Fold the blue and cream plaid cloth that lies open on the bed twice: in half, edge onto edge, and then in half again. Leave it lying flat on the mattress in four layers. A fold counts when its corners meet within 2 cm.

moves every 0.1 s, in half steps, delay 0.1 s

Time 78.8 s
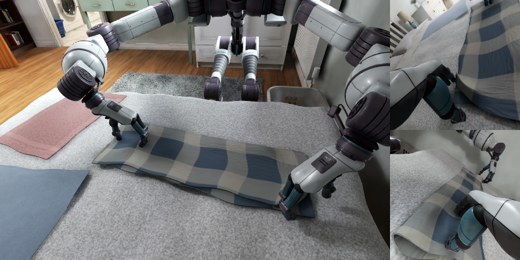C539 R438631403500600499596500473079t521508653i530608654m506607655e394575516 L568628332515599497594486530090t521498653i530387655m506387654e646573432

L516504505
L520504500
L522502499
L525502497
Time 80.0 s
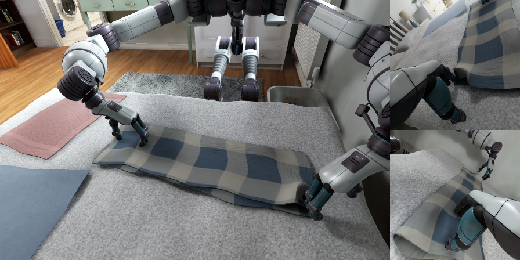C539 R438631403500600499596500473079t521508653i530608654m506607655e394575516 L584627330515599497594487530090t521498653i530387655m506387654e653572435

L525486484
L517476483
L510468483
L503462490
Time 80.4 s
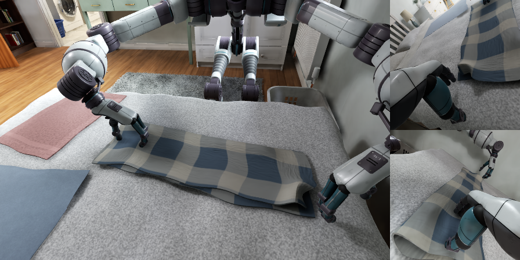C539 R438631403500600499596500473079t521508653i530608654m506607655e394575516 L588622327515599497594487530090t521498653i530387655m506387654e652570434

L498462497
L497476500
hold
hold
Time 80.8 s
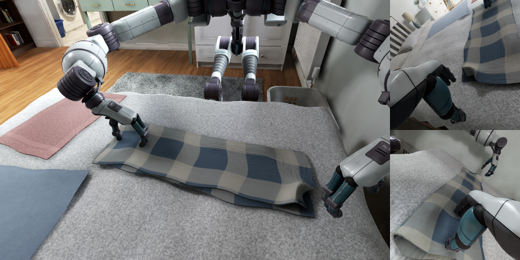C539 R438631403500600499596500473079t521508653i530608654m506607655e394575516 L588617326515599497594486530090t521498653i530387655m506387654e652567433

hold
L482496509500506500500
L466492518503510500500
L461490521503518500500e488492494
R496512501 L464492522503524500500
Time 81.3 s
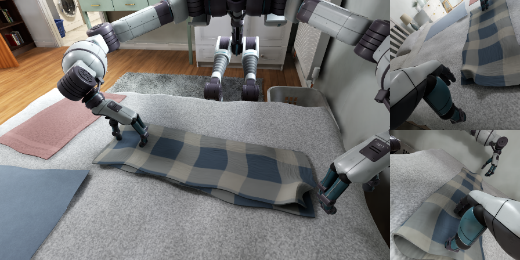C539 R438631403500600499596500473079t521508653i530608654m506607655e394575516 L584616329515599497596486525090t521498653i530387655m506387654e650567433

L467496519503528500500
L470502517504528499500
L473504515504528499500
L477502512503526500500
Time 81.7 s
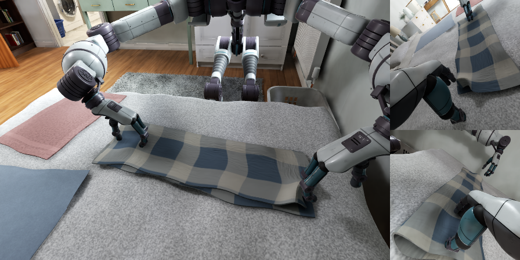C539 R438631403500600499596500473079t521508653i530608654m506607655e394575516 L577615333514599496599486504090t521498653i530387655m506387654e645567431

L480504510503522500500
L483506507502516499500
L488510507502512499500
R498510501 L489514505502508499500
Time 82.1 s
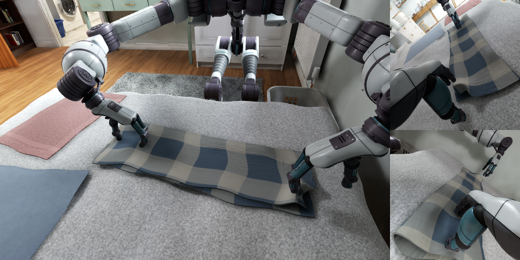C539 R438631403500600499596500473079t521508653i530608654m506607655e394575516 L573615335513599495598486489090t521498653i530387655m506387654e641567429

L496524501
L505528496
L514530495
L515528494e504504502
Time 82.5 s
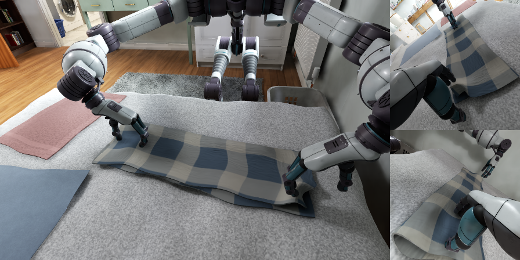C539 R438631403500600499596500473079t521508653i530608654m506607655e394575516 L573620336514599495598486487090t521498653i530387655m506387654e640570429

L516528491
L513526491
L511524492
L514520492
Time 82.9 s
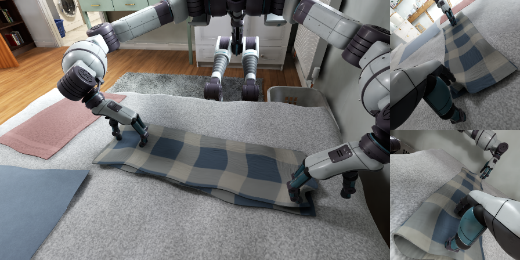C539 R438631403500600499596500473079t521508653i530608654m506607655e394575516 L576626334513599495598486487090t521498653i530387655m506387654e640571430

L514512492
L516508491
L520504490
L523502488
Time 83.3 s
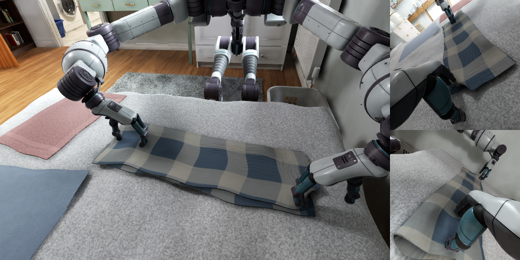C539 R438631403500600499596500473079t521508653i530608654m506607654e394575516 L580628332513599495598486487091t521498653i530386655m506387654e640571429

L526500488
L526500488i500501500
L529496489
L530488490
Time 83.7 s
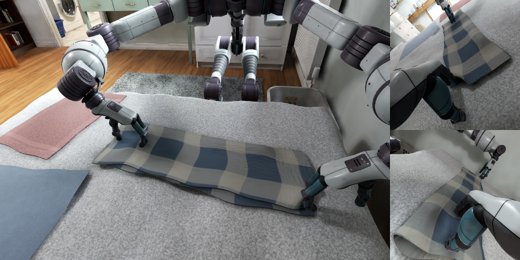C539 R438631403500600499596500473079t521508653i530608654m506607655e394575516 L586628330513599495598486487090t521498653i530387655m506387654e639570429

L525474494
L519462499
L508452504e516474501
L499452506e516474501
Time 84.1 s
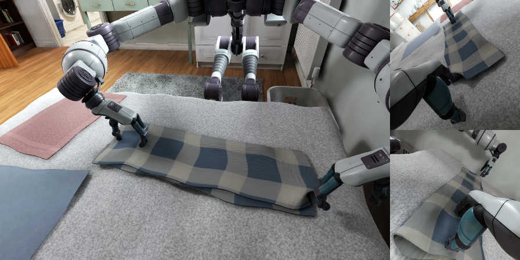C539 R438631403500600499596500473079t521508653i530608654m506607655e394575516 L591621329513599495598486487090t521498653i530387654m506387654e642567429

L496468505e507484500
Le502496499
hold
L499504498
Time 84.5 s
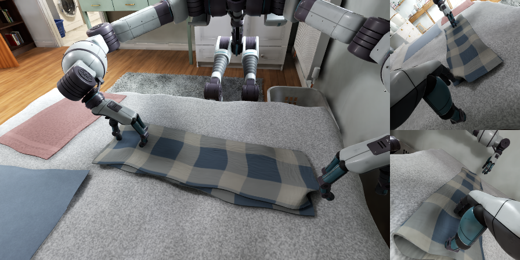C539 R438631403500600499596500473079t521508653i530608654m506607654e394576516 L591615330514599495598486487090t521498653i530387654m506387654e643565430

hold
hold
hold
L500502497
hold
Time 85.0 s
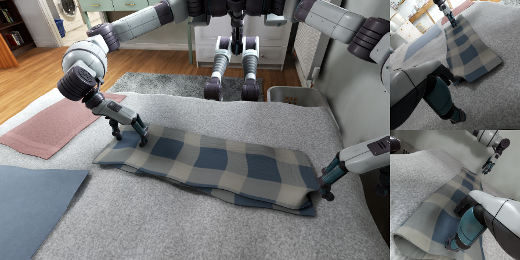C539 R438631403500600499596500473079t521508653i530608654m506607654e394576516 L590615330514599495598486487090t521498653i530387654m506387654e643565429

hold
hold
L478500504501500502500
L457500509501502504500
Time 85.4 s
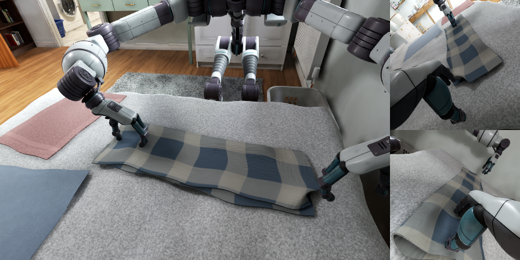C539 R438631403500600499596500473079t521508653i530608654m506607655e394576516 L589615330513599495598486487090t521498653i530387654m506387654e642565429

L438502513501502512500
R497510502 L429504515503502518500
L427508516503504525500e490524500
R496512501 L432512515504504529500e494528502
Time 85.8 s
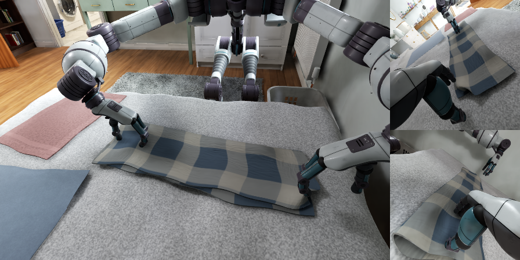C539 R438631403500600499596500473079t521508653i530608654m506607655e394575516 L574616334501600497599498485090t521498653i530387654m506387654e640569429

L447512512504504529500
R498512501 L457516509505504526500
L465516506505502524500
L470518507504502519500
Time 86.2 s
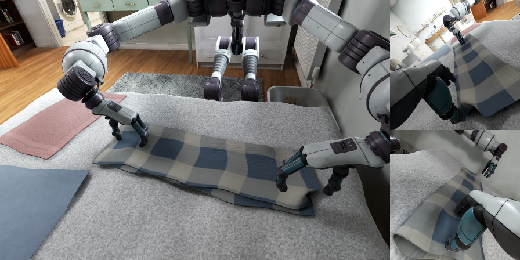C539 R438631403500600499596500473079t521508653i530608654m506607654e394576516 L563618336482598500597518483090t521498653i530387654m506387654e638576430

L476520505501502512500
L482522503500502507500
L490526500
L497530500
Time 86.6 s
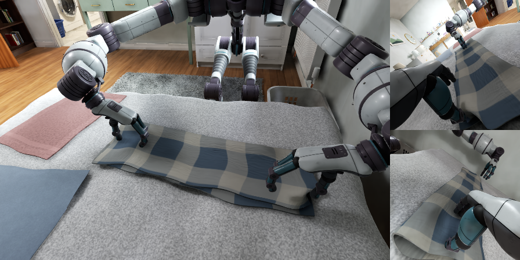C539 R438631403500600499596500473079t521508653i530608654m506607654e394576516 L559622337475597501595525482090t521498653i530387654m506387654e636580430

L500526500
L499520498
L498514497
L498510497
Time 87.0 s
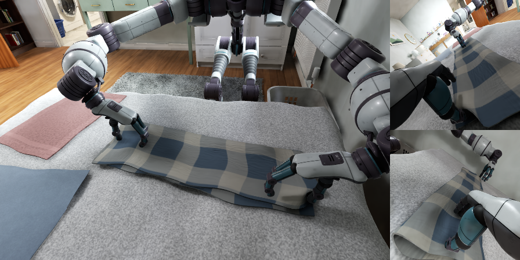C539 R438631403500600499596500473079t521508653i530608654m506607654e394576516 L559627337475597501595525482090t521498653i530387654m506387654e635582431

L498506494499498498500
L497504490497498500500
L497502485496498501500
L495500484496500501500
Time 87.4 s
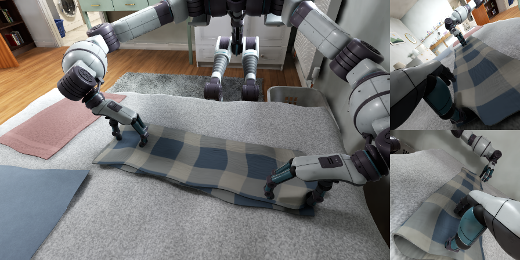C539 R438631403500600499596500473079t521508653i530608654m506607654e394576516 L559627335475597499595524482090t521498653i530387654m506387654e634582430

L494500482496500501500
L496500481496498501500
R496510501 L497502482496498501500
L497502485496500501500
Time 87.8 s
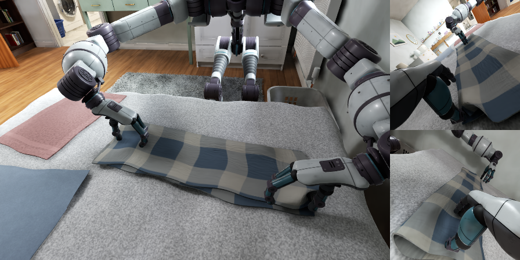C539 R438631403500600499596500473079t521508653i530608654m506607655e394576516 L558627331474597496595525482090t521498653i530387654m506387654e631581429

L495502486497500500500
L498498487
L502494489
L504486492
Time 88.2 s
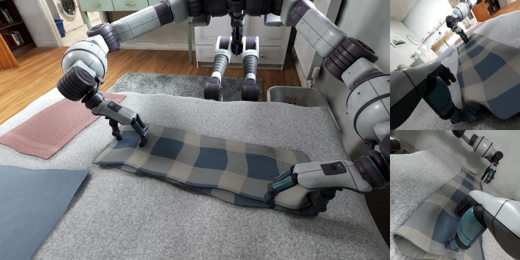C539 R438631403500600499596500473079t521508653i530608654m506607655e394576516 L558627329474596495595524482090t521498653i530387654m506387654e627579428

L510476497499500496500e514480499
L518468501498500491500
L534464510498500487500
R498512501 L545466517500500483500
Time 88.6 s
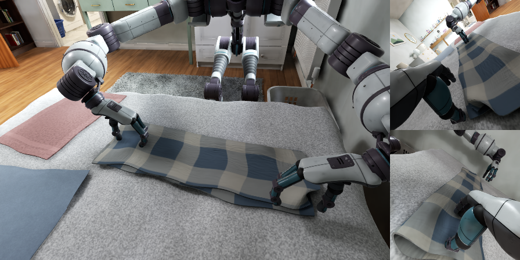C539 R438631403500600499596500473079t522508653i530608654m506607655e394576516 L562620329480598493597519482090t521498653i530387654m506387654e633575428

L548474522501500482500
L540486520503500483500
L524498512502500489500
L508502504
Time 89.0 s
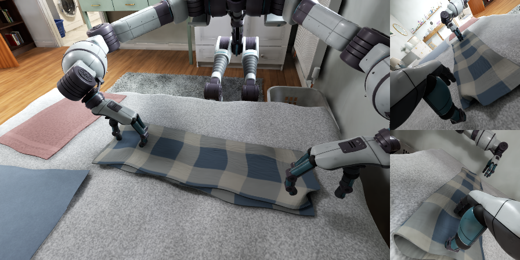C539 R438631403500600499596500473079t521508653i530608654m506607655e394576516 L571616333491599494598507482090t521498653i530387654m506387654e641572430

hold
hold
hold
R498500501 L494502499
R503488500i500499500m500499500 L493502500
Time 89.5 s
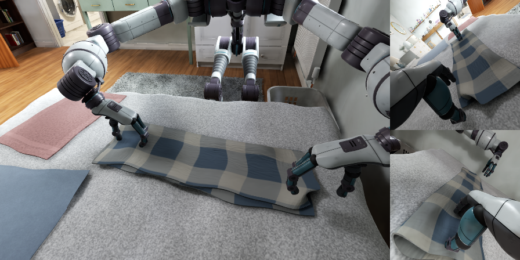C539 R438630403500600499596500473079t521508653i530607654m506607655e394576516 L571617333492599494598507482090t521498653i530387654m506387654e641572430

R516472495i500500501m500501500e500484493 L490502503
R534456492i500501500m500502500e502478486 L486502505501500502500
R558448487e507482480 L485504506
R577454483498500501500i500501500e511490472 L485504506501500504500
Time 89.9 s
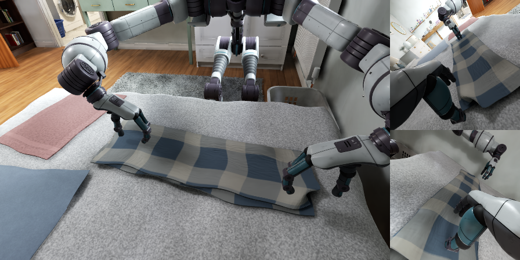C539 R445622401500600500596500473079t522508653i530607654m506608655e395572513 L568617334491599495598508482090t521498653i530387654m506387654e640573430

R592462480e517492465 L486506505
R599470479497500500500e520496460 L488506504501500504500
R601474478e524496458 L488502504501502504500
R602482480e529500451 L489504505501502504500
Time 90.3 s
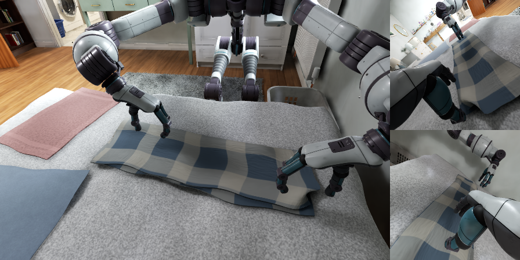C539 R466615397499600498596500473080t522508653i530608655m506608655e399571505 L565618335488599495598511481090t521498653i530387654m506387654e640575430

R604486476497502500500e532500449 L490504503501500504500
R602490477e533500451 L491504502501500504500
R603492479497500500500e536500448 L491502502501500504500
R603496479e541502448 L491504504502500503500
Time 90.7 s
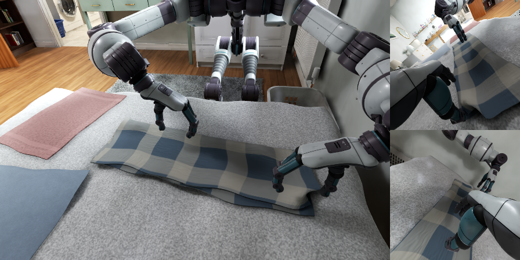C539 R488613392499600497596500472080t522508653i530608655m506608655e407571493 L563618336485599496597514481090t521498653i530387654m506387654e640576430

R603498479497500500500e544504448 L492506503502500503500
R602498477e548502447 L492504503501500504500
R603502479497500500500e551502448 L492504503501500504500
R603506479e554502448 L494504502501500504500
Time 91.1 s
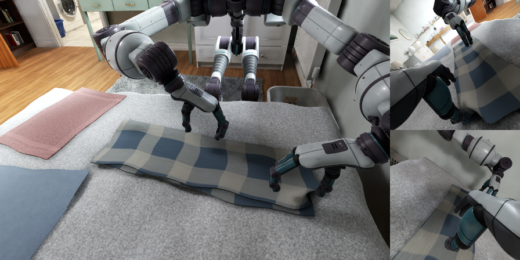C539 R510612387499600496596500472080t522508653i530608655m506608655e417571482 L561619337482598497597517481090t521498653i530387654m506387654e639577431

R603510479497500500500e556504449 L494506502
R602510477 L494506502500500503500
R603514479496500501500 L494506502501500504500
R602516480e566506451 L494506502
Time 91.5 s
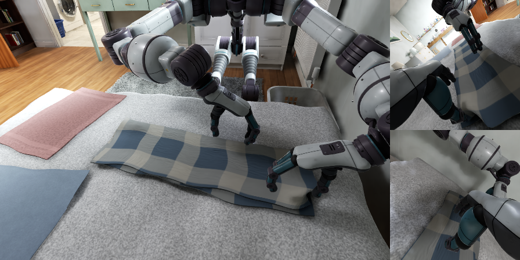C539 R533615382498600495596500472080t522508653i530608655m506608655e431572470 L560620337479598497596520482090t521498653i530387654m506387654e639578431

R599520479e568506455 L494508502501500502500
R596524479e569506459 L495508504
R586528482 L497508502
R574528483 L498508501
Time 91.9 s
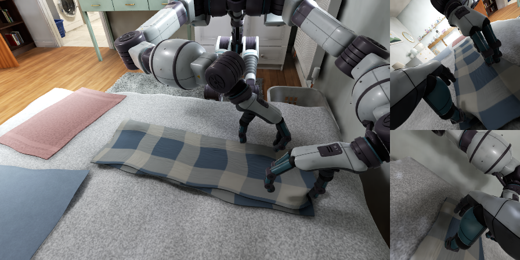C539 R553620378498600495596501472080t522508653i530608655m506608655e446573461 L559622338479598498596521482090t521498653i530387654m506387654e639580431

R558528487 L497508500
R547526490 L497506500
R532522494 L500504500
R525518497 L500504500
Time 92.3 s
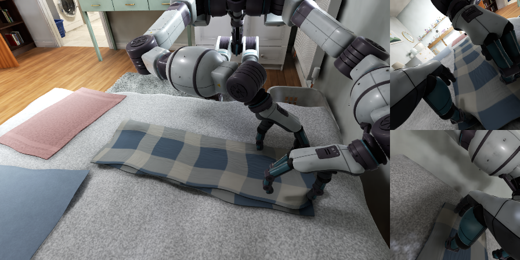C539 R564625376498600494596500472080t522508653i530608655m506608655e455577458 L558623338479598498596521482090t521498653i530387654m506387654e638580431

R510510497
hold
hold
hold
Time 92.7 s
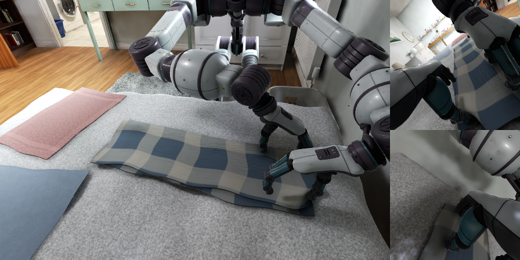C539 R565627375498600494596500472080t522508653i530608655m506608655e456578457 L558624338479598498596521482090t521498653i530387654m506387654e638580431

R500500500
hold
R500506500 L500506500
R500514500 L502514499
R500520500 L502520499
R500520500 L502520499
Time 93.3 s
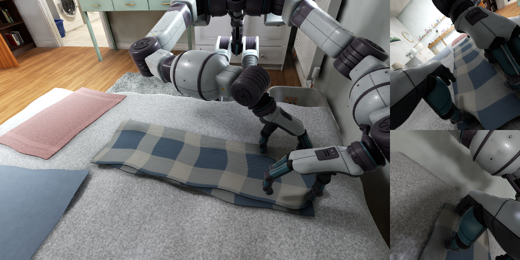C539 R565628375498600494596500472080t522508653i530608655m506608655e456579458 L559626338479598498596521482090t521498653i530387654m506387654e638582431

R500514500 L500516500
R500508500 L500510500
R500506500 L500506500
Rt500499500 L500506500
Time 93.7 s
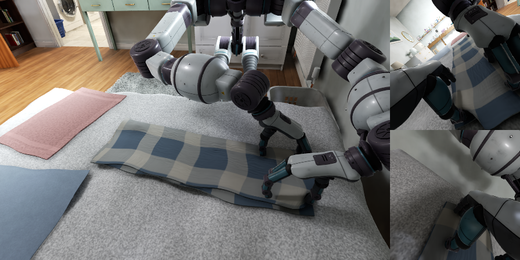C539 R565630375498600494596500472080t522508653i530608655m506608654e456580458 L559628338479598498596521482090t521498653i530387654m506387654e637583432

L500506500
L500506500
L499506498
R500506500 L499506498t501499500
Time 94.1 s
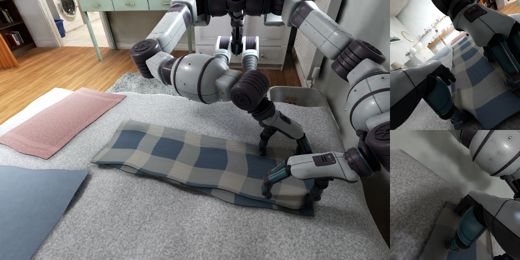C539 R565630375498600494596500472080t522508653i530608655m506608654e456580458 L558629338479598498596520482090t521498653i530387654m506387654e637583432

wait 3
Rm500501500
Rt499500500i500499499 L500506497
L502506493
L505506489
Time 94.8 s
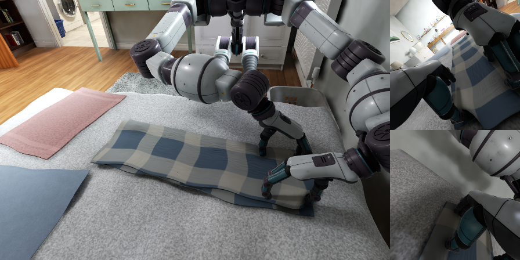C539 R565630375498600494596500472080t521508653i530608654m506608654e456580458 L558629337479598498596520482090t522497653i530387654m506387654e636583431

L505506486
L507506485
R500506500i500499501 L505506484t499502499
L505506484
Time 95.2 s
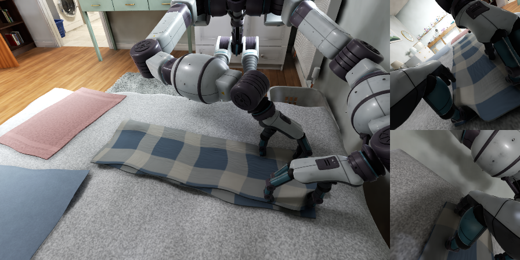C539 R565631375498600494596500472080t521508653i530608654m506608654e456580458 L560630335479598498596520482088t523495654i530387654m506387654e633581430

L505506484t498503499
R500506500501500502500t500499500 L505506484
L503506483t497503500
L502506486t497504500
